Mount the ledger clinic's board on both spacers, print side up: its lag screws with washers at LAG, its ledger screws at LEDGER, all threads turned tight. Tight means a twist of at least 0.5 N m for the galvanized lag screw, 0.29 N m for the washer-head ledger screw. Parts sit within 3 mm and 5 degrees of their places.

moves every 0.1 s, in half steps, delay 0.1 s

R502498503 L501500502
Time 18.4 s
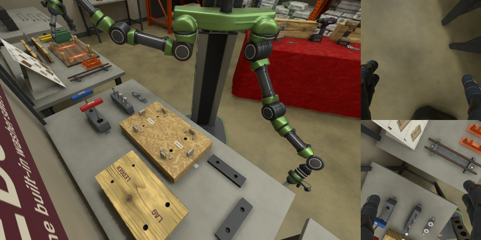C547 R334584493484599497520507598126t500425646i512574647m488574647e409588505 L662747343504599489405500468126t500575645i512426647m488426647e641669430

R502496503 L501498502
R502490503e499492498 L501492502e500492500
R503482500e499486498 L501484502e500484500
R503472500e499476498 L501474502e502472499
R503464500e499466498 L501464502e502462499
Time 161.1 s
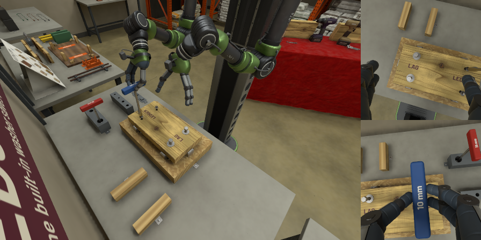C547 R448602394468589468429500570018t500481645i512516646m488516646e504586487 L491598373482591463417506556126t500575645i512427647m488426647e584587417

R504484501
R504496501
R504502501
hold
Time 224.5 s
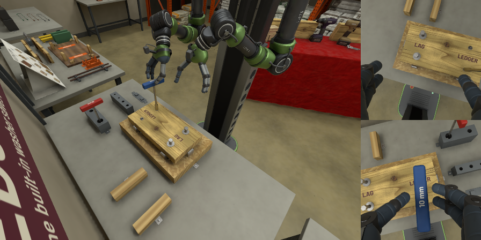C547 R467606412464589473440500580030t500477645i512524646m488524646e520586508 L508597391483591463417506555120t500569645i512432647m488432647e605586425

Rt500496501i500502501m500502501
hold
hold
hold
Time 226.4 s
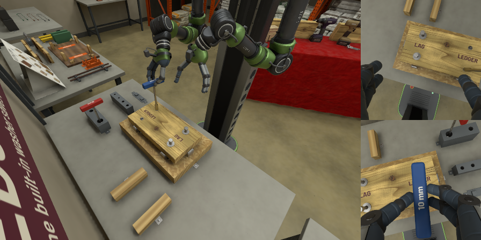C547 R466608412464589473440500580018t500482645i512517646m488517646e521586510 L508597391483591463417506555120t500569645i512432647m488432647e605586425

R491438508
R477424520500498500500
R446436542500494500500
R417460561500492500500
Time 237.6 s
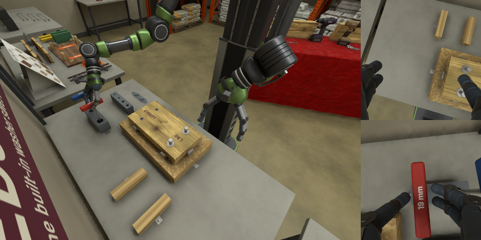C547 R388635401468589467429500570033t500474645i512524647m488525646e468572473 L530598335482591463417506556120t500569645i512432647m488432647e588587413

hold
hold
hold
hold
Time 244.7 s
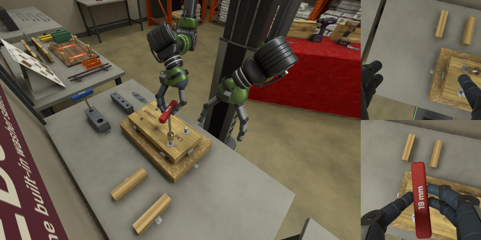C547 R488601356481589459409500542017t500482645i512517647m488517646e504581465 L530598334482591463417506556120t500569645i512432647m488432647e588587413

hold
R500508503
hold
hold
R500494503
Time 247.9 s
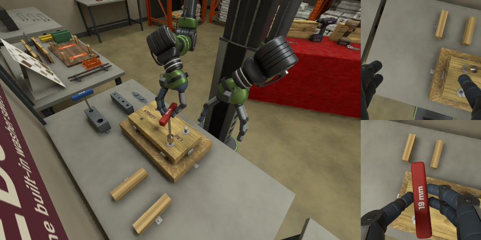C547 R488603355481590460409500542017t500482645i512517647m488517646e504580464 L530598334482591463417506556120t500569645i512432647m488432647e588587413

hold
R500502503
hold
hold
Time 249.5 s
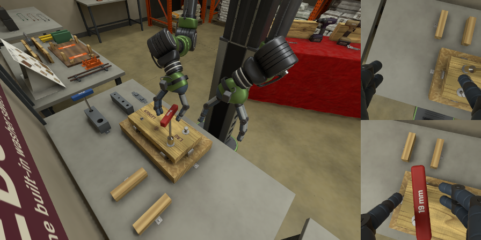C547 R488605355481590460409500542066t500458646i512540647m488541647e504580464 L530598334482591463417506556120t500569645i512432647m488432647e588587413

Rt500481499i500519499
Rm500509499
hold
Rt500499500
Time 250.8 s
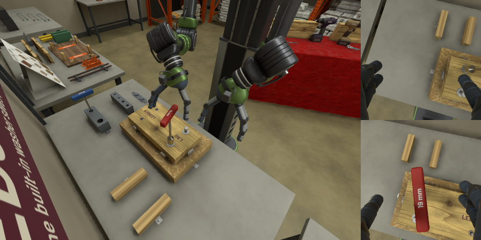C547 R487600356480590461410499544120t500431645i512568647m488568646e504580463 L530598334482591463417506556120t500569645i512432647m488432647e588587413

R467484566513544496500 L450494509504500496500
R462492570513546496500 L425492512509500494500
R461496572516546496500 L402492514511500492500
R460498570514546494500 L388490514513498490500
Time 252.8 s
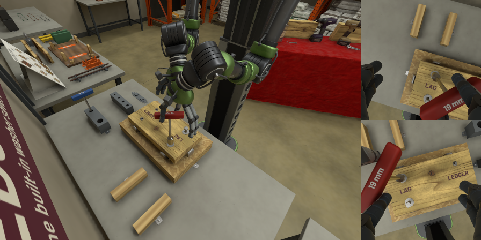C547 R487605373472595489442492581109t500442649i512568647m488568646e508583472 L494605342489595472416506555112t500561648i512432647m488432647e573583403

Rt500475491 Lt500519492
Rt500477491
Rt500479491
Lt500509496
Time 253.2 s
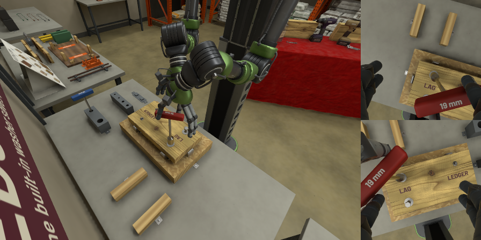C547 R487606373472595490442492581120t500431646i512568647m488568646e508583472 L493605342489595472416506554125t500574643i512432647m488432647e573583403

Lt500507497
Lt500505498
Rt500487494 Lt500503499
R497492497t500488494 L506496506t500502500
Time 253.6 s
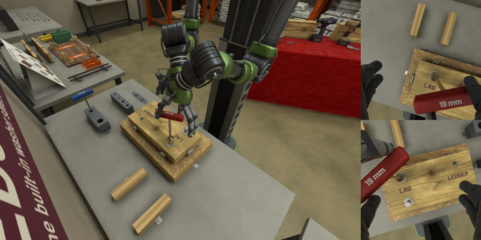C547 R487606373472595490441492580124t500426644i512568647m488568646e508583471 L493605343489595472416506554126t500576643i512432647m488432647e573583403

R481480515t500489495 L521484487t500501500
R460464536t500490495 L543470467t500500501
R436452540t500494497 L565458461t500498500
R422452532t500501500 L581452471t500495501
R418460502t500510504 L585460504t500494501
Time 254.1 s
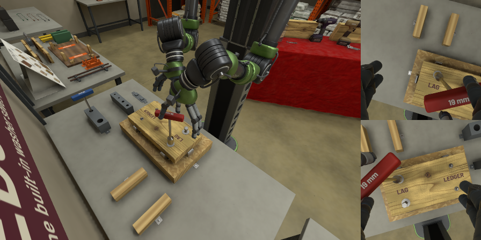C547 R482602376472595489442493581126t500417640i512568647m488568646e507583473 L498602339489595472417506555126t500576644i512432647m488432647e573583402

R425472467t500512505 L575474539t500495502
R458492429t500510504 L543494578t500497501
R491512405 L512514601
R507536421t500503501 L496536585
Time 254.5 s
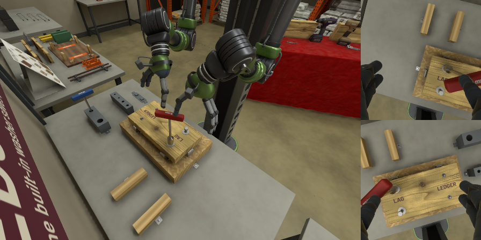C547 R471597373472595488442493581123t500428644i512568647m488568646e502581467 L509597342488595472417506556120t500570645i512432647m488432647e579585405

R508552456 L497552548
R494546503 L508546503
R485530534 L517530472
R487512555 L515512449
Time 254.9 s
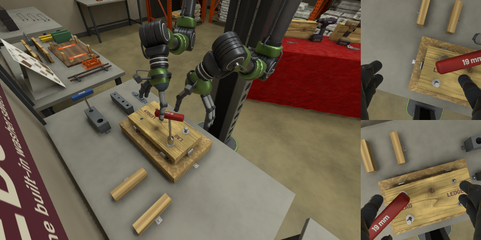C547 R471603364472595489442493581120t500431645i512568647m488568646e502579462 L509603351489595472417507556120t500569645i512432647m488432647e584586413

R496504565 L503504441
R515502567 L487500438
R535504567t500508503 L468498436t500494502
R553506557t500510504 L450498446t500493503
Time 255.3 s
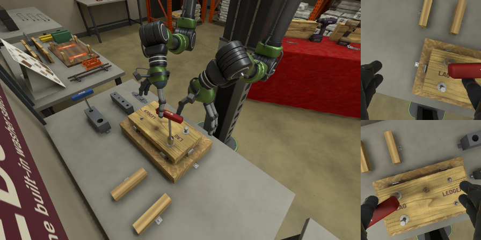C547 R470604371472595488444494583126t500424643i512568647m488568646e503582468 L511605345488596474419506558125t500574643i512432647m488432647e582586409

R566506542t500510504 L435498460t500493503
R573508521t500507502 L427498482
R574506498 L425498506t500505499
R570504477t500496499 L436498529t500510498
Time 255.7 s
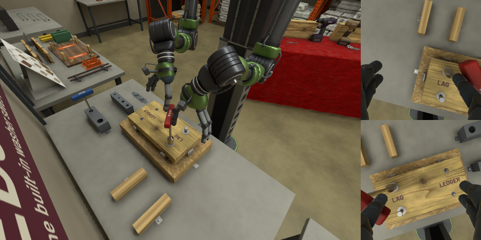C547 R477605377472595488445494583112t500438648i512568647m488568646e506584475 L503606338489596473419507558110t500559648i512432647m488432647e576584403

R561504462t500491498 L446498545t500514496
R544504465t500486497 L463500542t500518495
Rt500481495 Lt500522494
Rt500478494 Lt500524492
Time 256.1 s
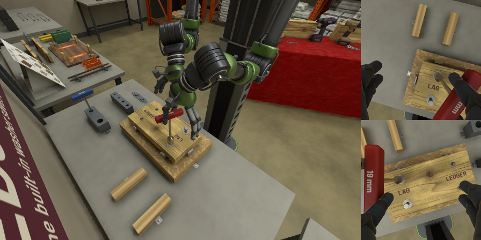C547 R485605374472595488443493582104t500447649i512568647m488568646e508584473 L495605341489595472417506555106t500555649i512432647m488432647e573583403

Rt500474492 Lt500526491
Rt500472491 Lt500525490
Rt500471490 Lt500523491
Rt500473490 L497500514t500519492
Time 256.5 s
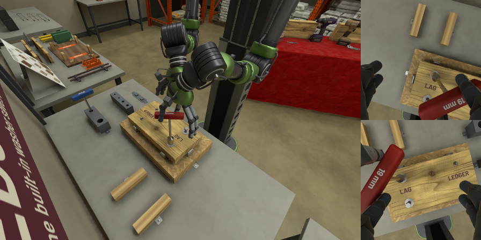C547 R486606373472595489442492581110t500440648i512568647m488568646e508583472 L494605342489595472416506554118t500567646i512432647m488432647e573584403

Rt500476490
Rt500478491 Lt500511495
Rt500482492 Lt500507496
Lt500505498
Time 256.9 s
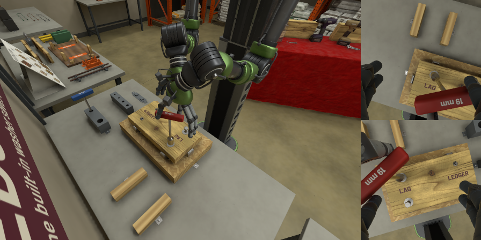C547 R487606373472595489441492581124t500427644i512568647m488568646e508583472 L494605342489595472416506554126t500578642i512432647m488432647e573584403

Rt500488494 Lt500502499
R497492497t500490495 L503496506t500501499
R483480517t500491496 L519486487t500500499
R461466535t500492496 L540472466t500499500
R437452542t500496498 L564458462t500497501
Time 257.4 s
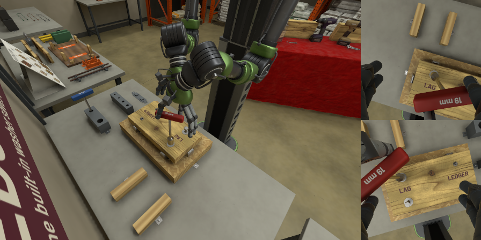C547 R486606373472595489441492580126t500422642i512568647m488568646e508583472 L494605342489595472416506554126t500577642i512432647m488432647e573584403

R423452533t500504501 L579452473t500495502
R419460503t500511505 L582460504t500494503
R427472468t500512505 L576474538t500495502
R457492430 L544494577
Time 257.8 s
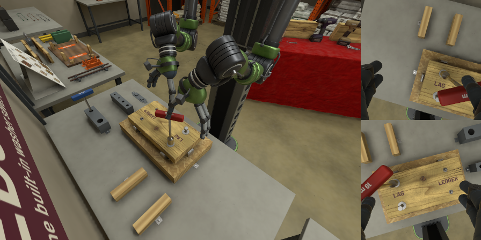C547 R476599377472595488442493581126t500422642i512568647m488568646e505583472 L504599338488595472417506556124t500573644i512432647m488432647e576584402

R487510407t500505502 L513512599
R505536422 L498536583
R505552456 L497552548
R496548501 L508546503
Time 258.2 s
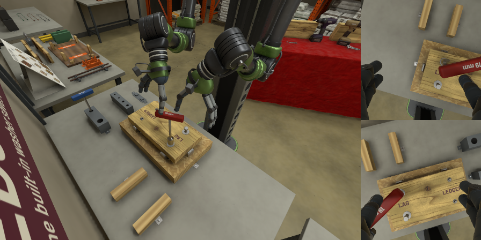C547 R471599366472595489442493581120t500430645i512568647m488568646e501579462 L509600349489595472417507556121t500570645i512432647m488432647e582586411

R485530534 L517530472
R490512555 L513512451
R498504564 L502504442
R518504567 L484500438t500498501
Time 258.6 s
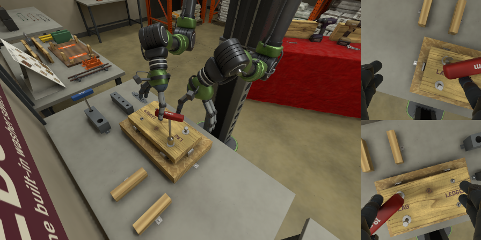C547 R470605367472595488442493581122t500429645i512568647m488568646e502580465 L511606348489595473418506556122t500571644i512432647m488432647e584586412

R536504565t500507502 L467498437t500494502
R555506556t500509503 L448498447t500493503
R567506540t500510503 L434498461t500493503
R572508519t500507502 L428498484
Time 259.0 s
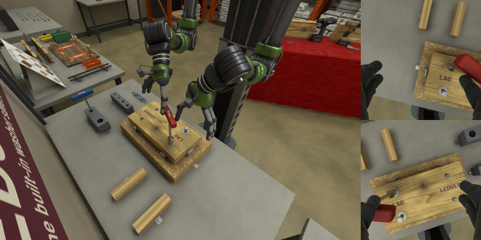C547 R472605375471595488445494583122t500429645i512568647m488568646e504583472 L508606340488596474420506559118t500567646i512432647m488432647e580585406

R574506498t500501500 L428498506t500506499
R568504475t500495499 L436498529t500511497
R561504462t500491498 L447498543t500515496
R544502465t500486496 L463500542t500518495
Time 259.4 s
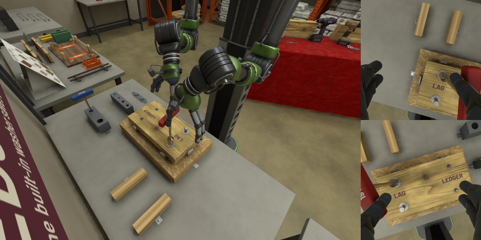C547 R481605376472595488444494583107t500444649i512568647m488568646e507584475 L498606338489595472418507557106t500555649i512432647m488432647e574584402

Rt500481495 Lt500521494
R513500485t500478494 Lt500524492
Rt500473493 L490502518t500525491
Rt500471491 Lt500525491
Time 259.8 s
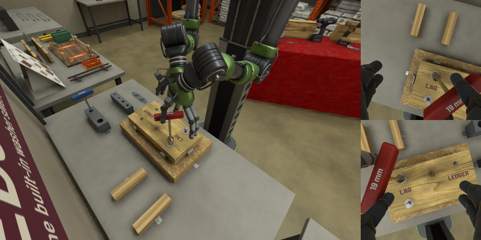C547 R486606373472595489443493582104t500447649i512568647m488568646e508583472 L495606342489595472417506555109t500559649i512432647m488432647e574584403

Rt500471490 Lt500523491
Rt500473489 Lt500519492
Rt500475490
Lt500511495
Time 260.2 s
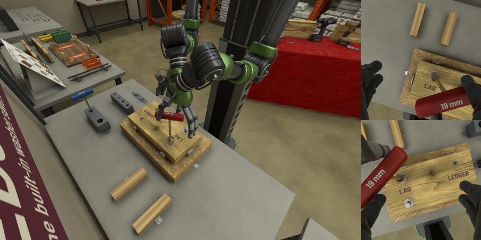C547 R486607373472595489442492581118t500433646i512568647m488568646e508583472 L494606342489595472416506554125t500574644i512432647m488432647e573584403

Rt500482492 Lt500507496
Rt500486493 Lt500504498
Rt500488494 Lt500502499
R499494496t500490495 L501498507t500501499
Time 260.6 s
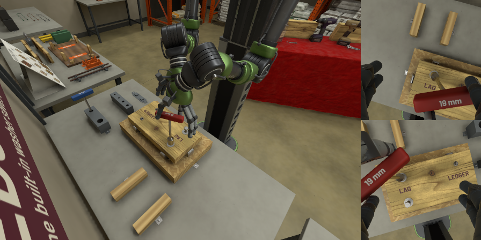C547 R487607373472595489441492580126t500424643i512568647m488568646e508583472 L493606343489595472416506554126t500578642i512432647m488432647e573584404

R484482513t500491496 L517488492t500499500
R466468534t500492496 L537474469t500499500
R442454540t500495497 L561460462t500498501
R427450537t500501500 L577452467t500496502
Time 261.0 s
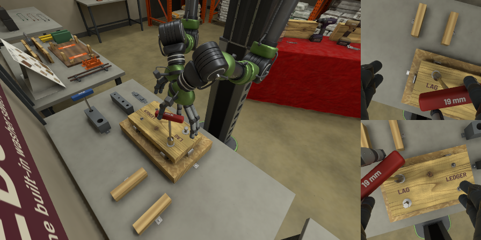C547 R484604375472595489441493581126t500418640i512568647m488568646e508583472 L496604340489595472417506555126t500576642i512432647m488432647e573584403

R419458509t500510504 L581458497t500494503
R424470477t500512505 L577470528t500495502
R450490437t500510504 L550490568t500496501
R481506406 L519508599
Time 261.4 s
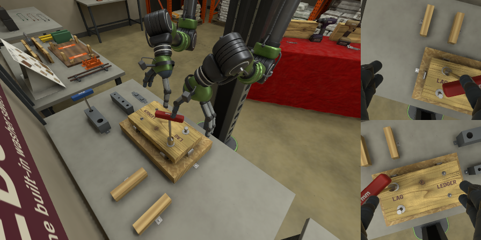C547 R472598375472595488442493581124t500427644i512568647m488568646e504583471 L508598340488595472417506556121t500571645i512432647m488432647e577584403

R502530417t500503501 L500532589
R508550448 L498552558
R497548494 L508550511
R487534530 L516534476
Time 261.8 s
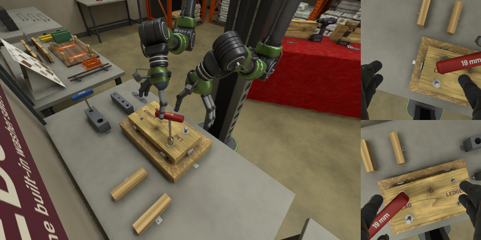C547 R471603364472595489442493581120t500431645i512568647m488568646e501579461 L509603351489595472417507556120t500569645i512432647m488432647e584586412

R487516552 L513514453
R495506564 L503504441
R513502565 L487500440t500499501
R533504565t500506503 L468498436
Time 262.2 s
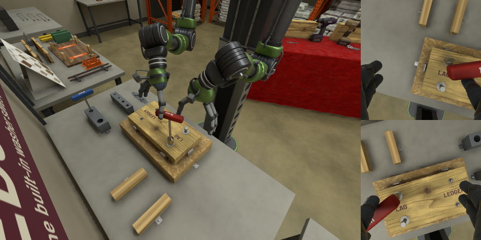C547 R469606370472595488443494582126t500424643i512568647m488568646e502581466 L511606346488596473418506558124t500573643i512432647m488432647e584586411

R552504556t500509503 L451498447t500494503
R565506543t500509503 L437498458t500494502
R572508522t500507502 L428498478t500498501
R574506501 L426498502t500505499
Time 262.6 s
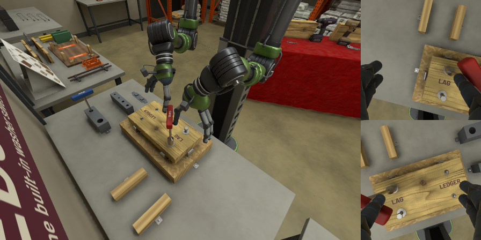C547 R475605377472595488445494583115t500436647i512568647m488568646e505584474 L505607338489596473419507559111t500561648i512432647m488432647e578585404

R570504480 L435498525t500510498
R563504464t500492498 L444498543t500514496
R547504465t500487497 L460500542t500518495
Rt500482496 L473502535t500522493
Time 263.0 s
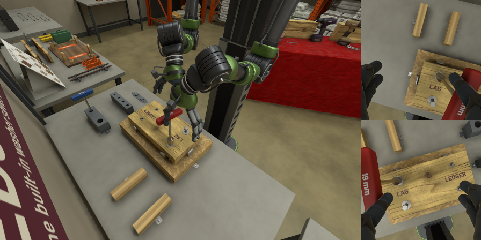C547 R484606374472595488444494582105t500446649i512568647m488568646e508584474 L496606340489595472417506556105t500555649i512432647m488432647e574584402

Rt500478495 Lt500524492
Rt500474493 Lt500526491
Rt500472491 Lt500525491
Rt500472490 Lt500523491
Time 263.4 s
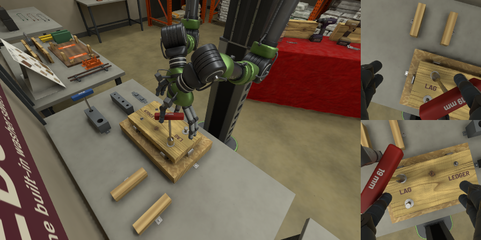C547 R486607373472595489442493581109t500442649i512568647m488568646e508583472 L494606342489595472416506554116t500565647i512432647m488432647e574584403

Rt500474490 Lt500519492
Rt500476490
Rt500479490 Lt500511495
Rt500482491 Lt500508496
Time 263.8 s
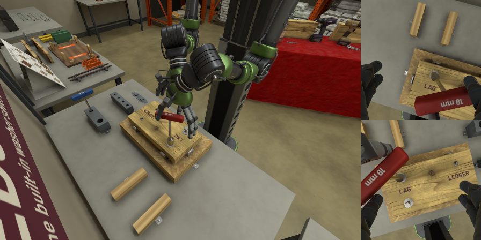C547 R487607373472595490441492581122t500429645i512568647m488568646e508583472 L494607342489595472416506554126t500577642i512432647m488432647e574584404

Rt500485493 Lt500505497
Rt500487494 Lt500503498
R497492497t500489495 L503496506t500501499
R481480515t500491496 L519484487t500501500
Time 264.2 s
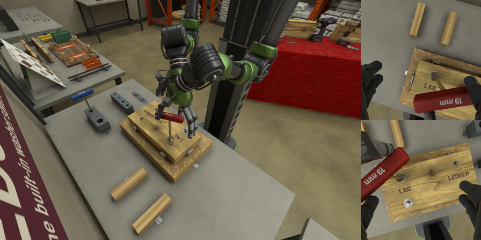C547 R487607373472595490441492580126t500424643i512568647m488568646e508583472 L494607343489595472416506554126t500577642i512432647m488432647e574584404

R461464535t500492497 L540470466t500500501
R439452540t500496498 L564456462t500498501
R423450533t500503501 L579452473t500495502
R421460502t500511505 L582460504t500493502
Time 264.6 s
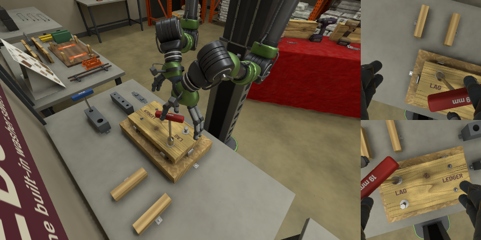C547 R481602377472595488442493581126t500418640i512568647m488568646e507584474 L499602338489595472417506556126t500576643i512432647m488432647e574583402

R427472468t500512505 L573474538t500494502
R458494429 L543494575
R488512405 L513512599
R504536421 L498536583
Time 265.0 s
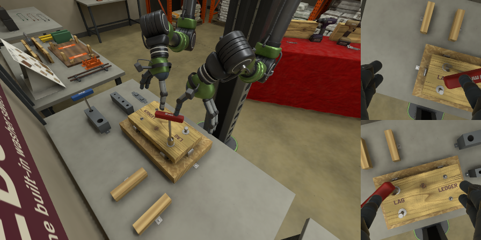C547 R471599371472595488442493581121t500429645i512568647m488568646e502581468 L509599344488595472417506556121t500570645i512432647m488432647e579585406

R505550456 L498552549
R494546503t500501500 L510548504
R487530535 L517532472
R488514556 L513512451
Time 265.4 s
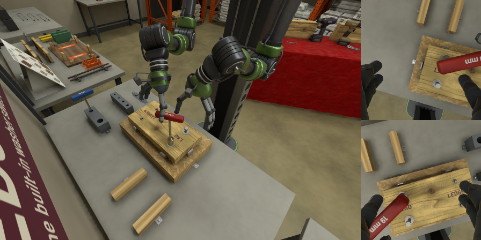C547 R471605364472595489442493581120t500431645i512568647m488568646e502579462 L509606351489595472417507556120t500569645i512432647m488432647e585587413

R498504564 L503504441
R516504565t500502501 L484500438
R536504565t500507503 L465498436t500494502
R555504556t500509504 L448498447t500493503
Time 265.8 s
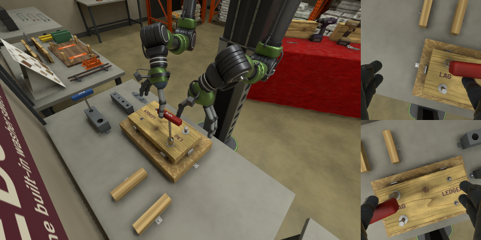C547 R470606372471595488444494583126t500424643i512568647m488568646e503582469 L510607343488596474419506559125t500574644i512432647m488432647e583586410

R567506540t500510503 L435498460t500493503
R572508519t500507502 L427498482
R574506498 L428498506t500506498
R568504478t500496499 L436496529t500511497
